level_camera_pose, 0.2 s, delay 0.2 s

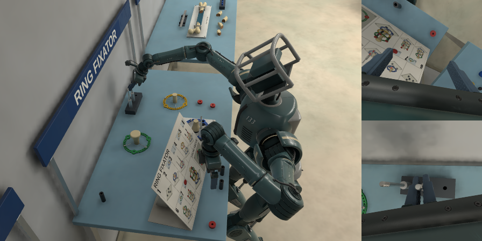R -323 1114 1436, -58 82 -6, -10 0 100, 7. L 81 949 708, 0 100 0, 13 0 -99, 110. Base. Camera 1245, -2 69 72, 100 3 0
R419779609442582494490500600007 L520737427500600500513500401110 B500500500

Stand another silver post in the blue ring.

R424765605443582488480500598000
